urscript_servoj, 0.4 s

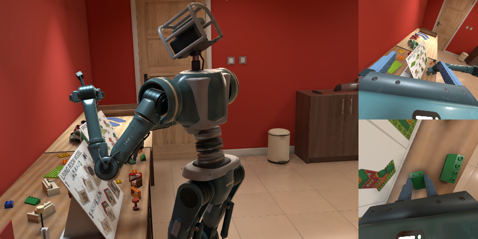R joints 54 14 -75 72 -143 77 72, 551 -69 22, 33 -9 -94, -24 -97 0, 30. L joints 10 42 32 136 -98 75 -4, 417 281 433, 80 -56 -22, -57 -82 3, 110. Torso joints 463. Base. Camera -893 1216 672, 63 -75 -22, -77 -64 -4
servoj([0.9450, 0.2464, -1.3173, 1.2535, -2.5013, 1.3447, 1.2632]) # right
rq_move(185) # right
servoj([0.1803, 0.7254, 0.5631, 2.3725, -1.7051, 1.3034, -0.0631]) # left
rq_move(0) # left
set_torso([0.463])
set_base([0.000, 0.000, 0.0000])

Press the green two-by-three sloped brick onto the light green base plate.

servoj([0.9938, 0.2781, -1.2881, 1.3519, -2.4613, 1.4416, 1.2692]) # right
rq_move(254) # right
